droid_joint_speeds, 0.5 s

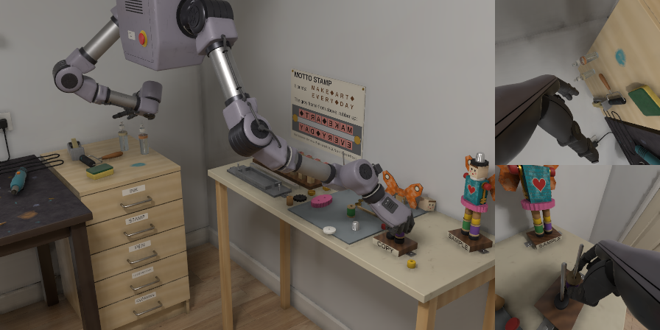R joints -10 36 68 6 -32 94, 393 -628 864, 38 18 -91, 26 -96 -8, 11, tips 15 29 124, 22 64 125, 5 45 63, -12 42 56, -28 40 51. L joints -55 15 122 -48 -92 32, 23 484 1012, -69 59 -42, -71 -66 24, 96, tips 15 12 123, 26 -105 124, 5 -106 125, -16 -106 122, -40 -102 103. Torso joints 788. Base. Camera -752 -1592 1643, 51 78 -37, 83 -56 -3

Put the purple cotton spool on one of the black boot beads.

[0.03, -0.02, -0.05, -0.01, 0.03, -0.01, 1.00, 0.000, 0.000, 0.000, 0.000, 0.000, 0.000, 0.000, 0.000, 0.000, 0.000, 0.000, 0.000, 0.000, 0.000, 0.000, 0.00, 0.00, 0.00, 0.00, 0.00, 0.00, 0.00, 0.000, 0.000, 0.000, 0.000, 0.000, 0.000, 0.000, 0.000, 0.000, 0.000, 0.000, 0.000, 0.000, 0.000, 0.000, 0.000, 0.000, 0.000, 0.000]
